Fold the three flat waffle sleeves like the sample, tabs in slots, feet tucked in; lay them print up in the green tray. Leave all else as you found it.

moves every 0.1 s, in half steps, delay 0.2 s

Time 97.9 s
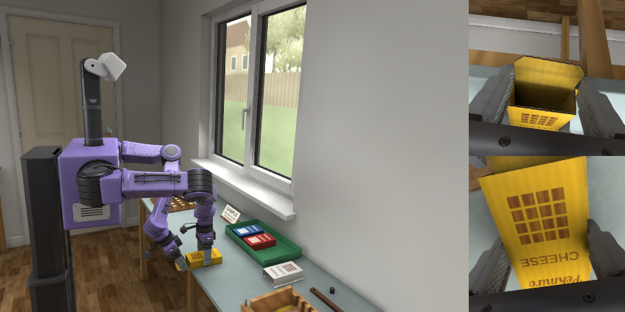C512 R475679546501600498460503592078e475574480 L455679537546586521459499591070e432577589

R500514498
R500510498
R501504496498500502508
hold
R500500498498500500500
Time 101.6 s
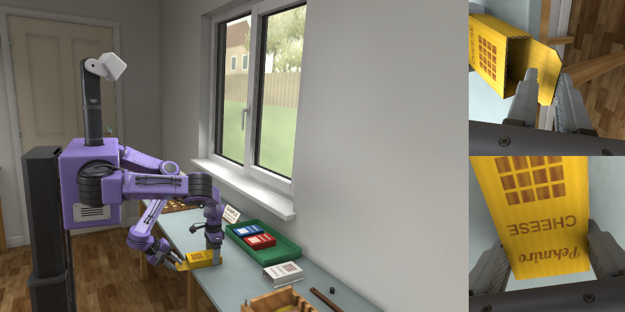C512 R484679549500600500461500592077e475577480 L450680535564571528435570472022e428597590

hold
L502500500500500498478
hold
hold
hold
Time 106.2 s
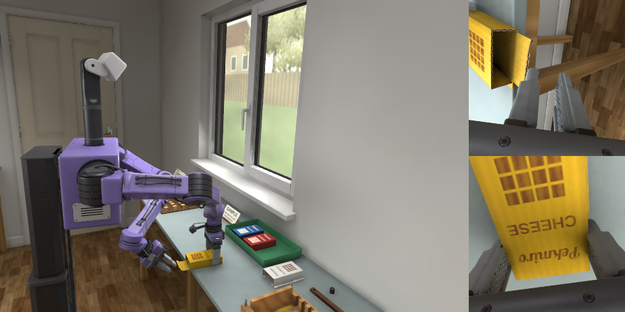C512 R484679549500600500461500592077e475577480 L444681532565570529436571472020e417615595

L502502502501502496500e414576519
L507504505505502483500e436554506
L515506508511502469500e467532493
L521504509517502458500e493512479
L523498508518502454500
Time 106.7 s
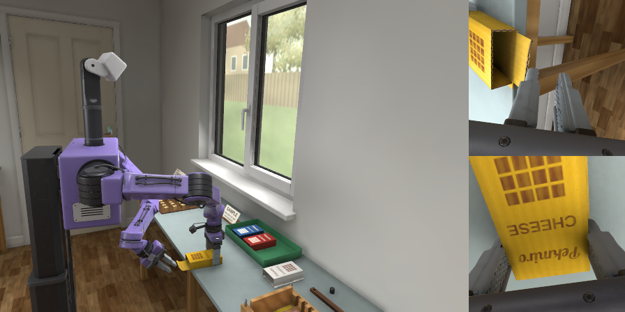C512 R484679549500600500461500592077e475577480 L445681533568567529438574473020e403628598

L527490510520500455500
L530484513517500458500
L530484513513500470500
L526488512
L523494510504500490500
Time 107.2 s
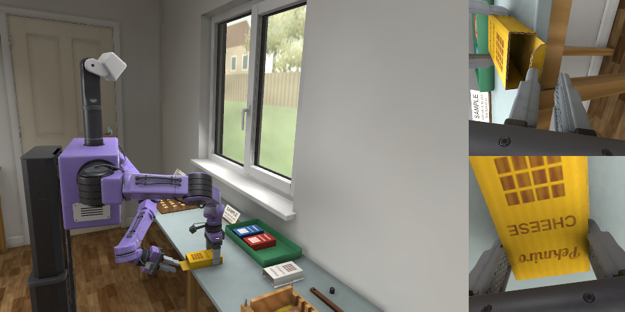C512 R484679549500600500460500592077e475577480 L450680535584541536463591484020e405628593

L517498507503500494500
hold
L508502503
hold
hold
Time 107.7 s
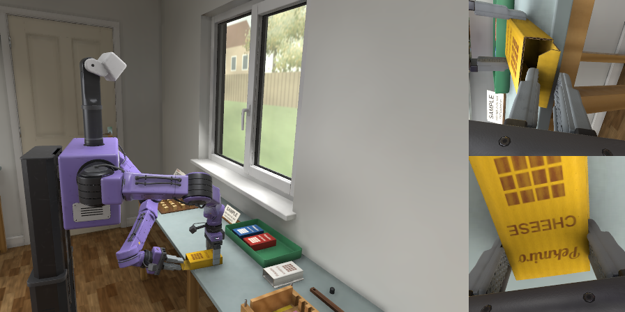C512 R484679549500600500460500592077e475577480 L453679536587534537469594487020e406627593

hold
L500500500500500500492
hold
L502500500
L508490503497500506500
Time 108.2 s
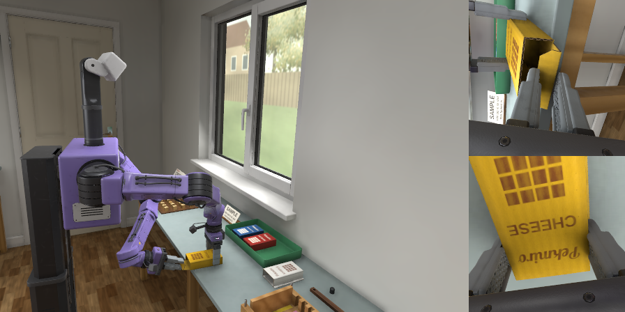C512 R484679549500600500460500592077e475577480 L453679536587533537469594487013e406627593

L513482506496500510500
L521484509491500519500
L525490510490500523500
R496502499 L523492510494498511500
L519490509503498492500
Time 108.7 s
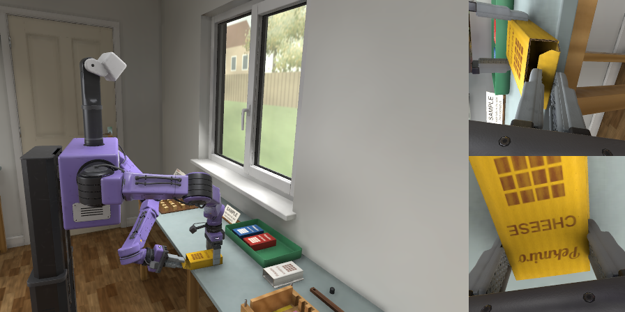C512 R484679549501600500460500592077e475577480 L455677537585539536464592484013e407626596

L511488506507498483500e503500492
L507486505507500485503
L507488505504500490500
L511486506503500492500
L513490506
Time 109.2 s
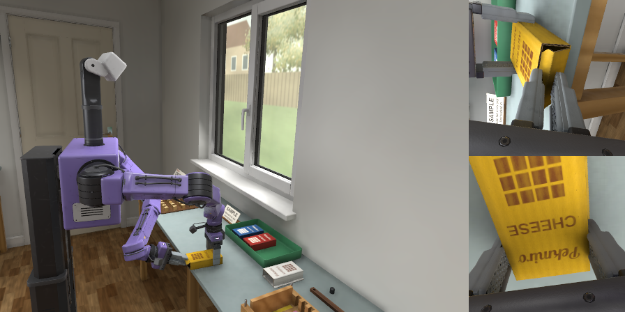C512 R484679549500600500461500592077e475577480 L457675538586537536466593485017e408625596

L515494507
hold
hold
L498500500
L490500496
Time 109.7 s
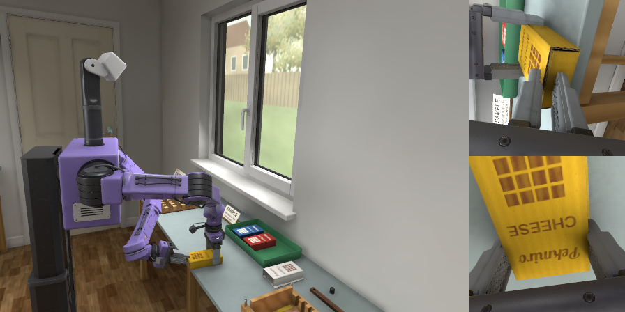C512 R484679549500600500461500592077e475577480 L459674539587534537469594486016e408624597

L483498493
L477498490
L481498491
hold
hold
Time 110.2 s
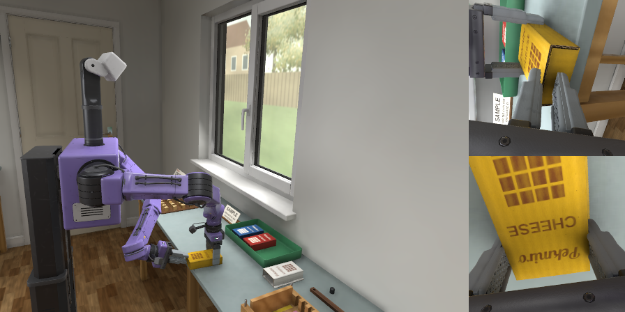C512 R484679549501600500461500592077e475577480 L457673538587534537469594486016e408624596

hold
hold
R500502500500500502509 L473496516
L448490534
L430484570e483490568
R498498500500500498500 L429478598e460490599
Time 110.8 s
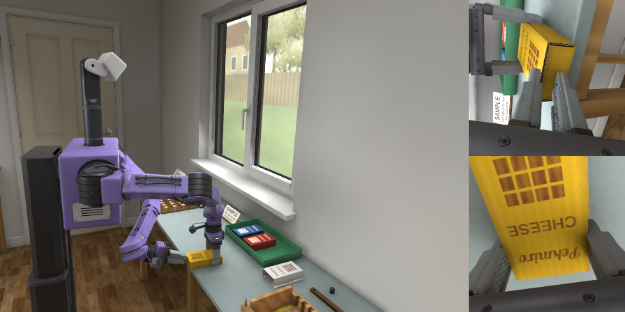C512 R484679549500600500461500592086e475577480 L455673538587534537469594486016e408624597

R486496496504500486500 L440476622e442484622
R473496490510500473500 L450474636500498500540e437466630
R462494484516500464500 L455470641500498500540
R457494479519500460500 L454466634500498498540
R455492479519500458500 L442466606502498498538
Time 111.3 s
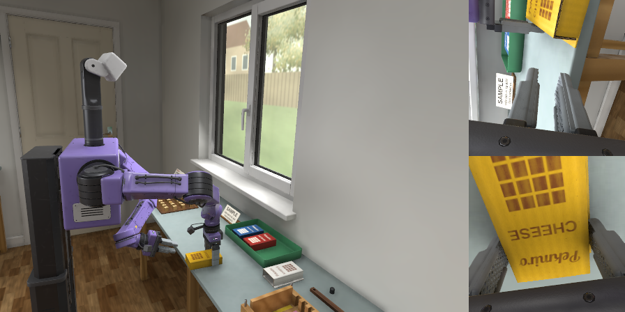C512 R482679548508600503461501592086e475573479 L442669558586535536468594486052e399619619

R453492480519500458500e497476508 L433468574
R454492482519500458500e496494512 L435476538
R454490482519500458500e498508512 L445482513500498500500
R464490486519500458500e497520516 L465490500
R471490489519500460500 L482494497
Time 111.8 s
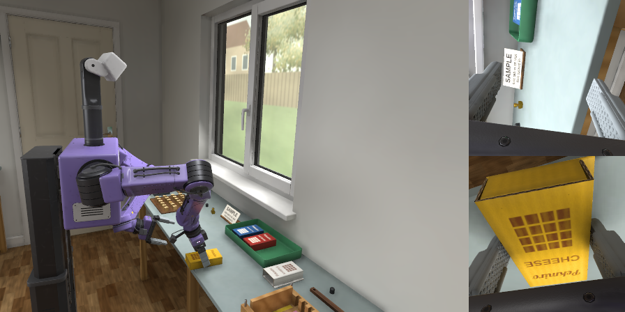C512 R473678544535592514461501592086e474568480 L431663576586534537469594486094e389613633

R485494495515500470500
R492496499509500483489
R498496502
R500494500
R506478501500498500500
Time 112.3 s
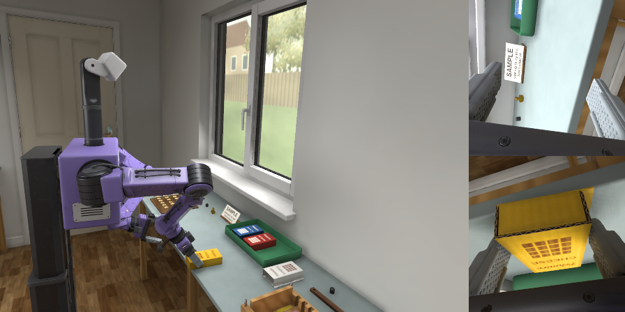C512 R468676543554581523460500592077e474571483 L427662575586534537469594486094e387614633

R516458503
R541438509500496500500
R568428515
R598430522500496500500
R615438527500496500500
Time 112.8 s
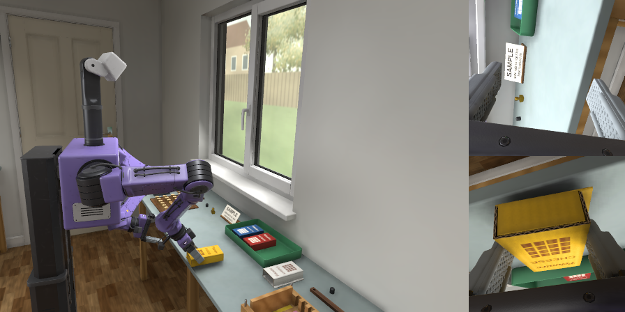C512 R471669543554581524459500591077e474564479 L427662575586534537469594486094e387614633

R629448529500496500500
R633458530500496500500
R637466530500496500500e500490486
R637474530500496500500
R639480531500496500500
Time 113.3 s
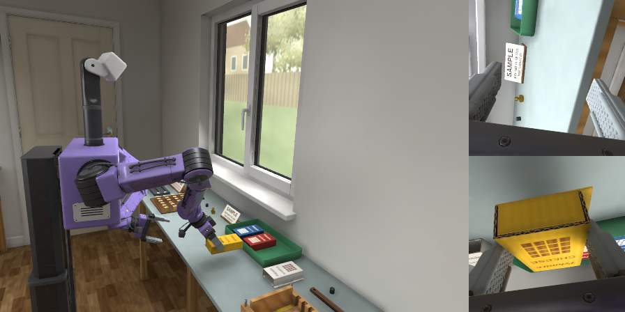C512 R495659548553581525457500590077e474556474 L427662575586534537469594486094e387614633

R639486529500494500500
R641492531
R639500531500494498500e501544531
R629510529e500558535
R616518525502496498500e502572537
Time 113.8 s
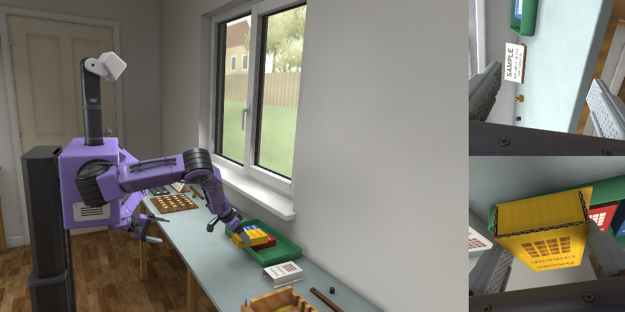C512 R522655554552581526454500589077e474560478 L427662575586534537469594486094e387614633

R592528519500496500500e499574534
R565534514500496500500
R537528508500496500500
R515518505
hold
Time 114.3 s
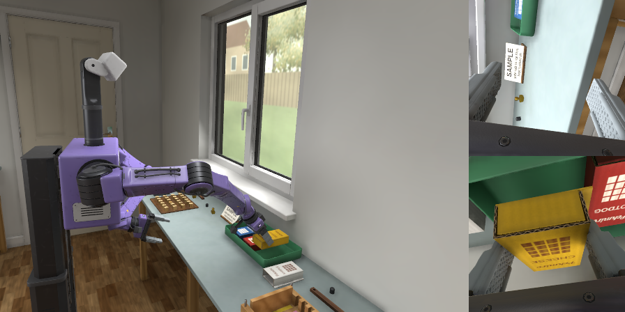C512 R542659559551581528452500588077e474573484 L428662575586534537469594486094e387614633

hold
hold
R498532502
R500560502
R498578500
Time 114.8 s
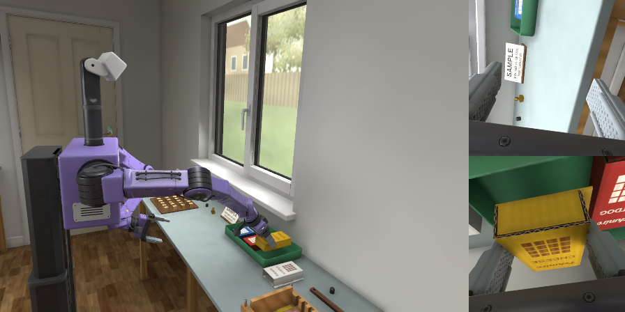C512 R544661559551581529451500587077e474574484 L427662575586534537469594486094e387614633

R500572500
R500552500
R500532500
R500516500
hold
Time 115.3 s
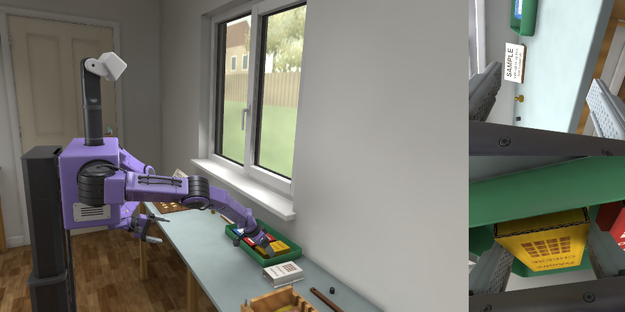C512 R544674559551581529451500587077e471584489 L428662575586534537469594486094e387614633

hold
hold
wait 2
R500500498500500500506
R498496498
R495474495
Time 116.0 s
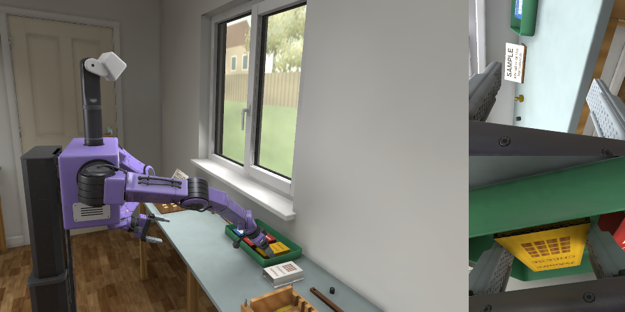C512 R544675559551581529451500587083e471585489 L427662575586534537469594486094e387614633

R487448492e517448472
R477416482e522412453
R466396472500500500511e520396438
R454388460
R442390448
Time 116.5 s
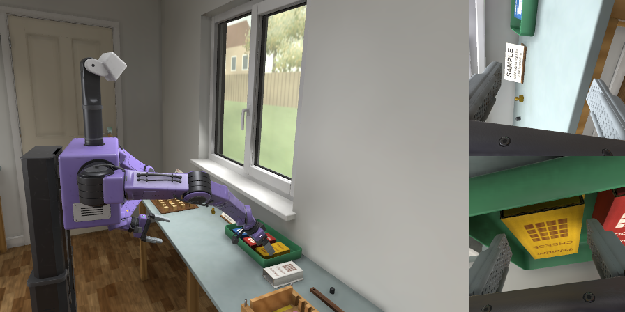C512 R541665557551581529451500587094e474573483 L428662575586534537469594486094e387614633

R431402436
R425414425e489404405
R418430418e484422398
R415444413
R420458418
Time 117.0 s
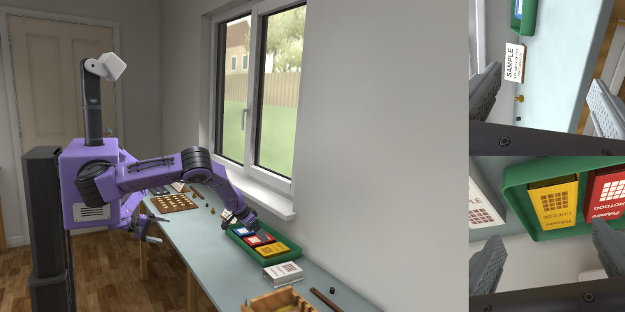C512 R528646545551581529451500587094e473552466 L427662575586534537469594486094e387614633

R432472430
R455484454
hold
hold
hold
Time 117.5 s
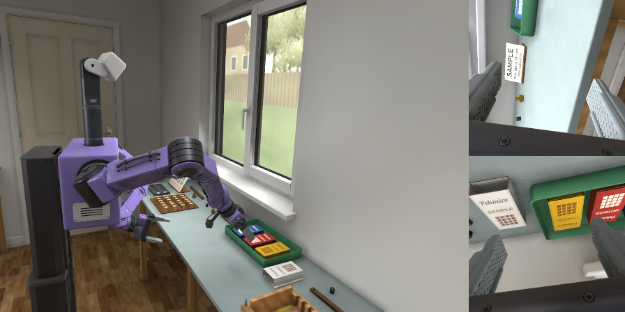C512 R516640532551581529451500587094e470545451 L427662575586534537469594486094e387614633

hold
hold
hold
hold
hold
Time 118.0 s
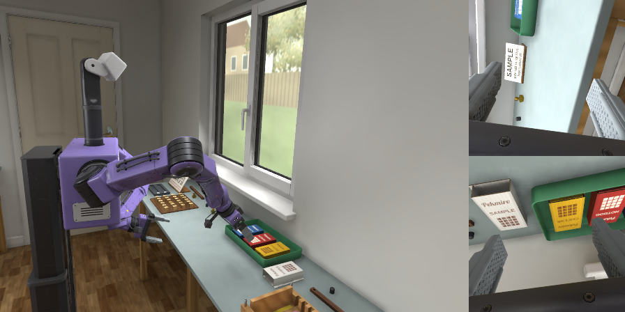C512 R516640532551581529451500587094e470545451 L427662575586534537469594486094e387614633

hold
hold
hold
hold
hold
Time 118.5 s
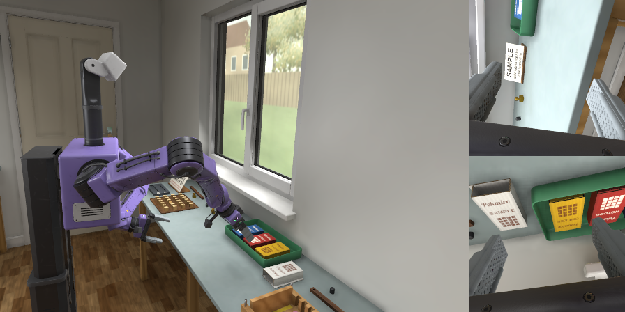C512 R516640532551581529451500587094e470545451 L427662575586534537469594486094e387614633

done
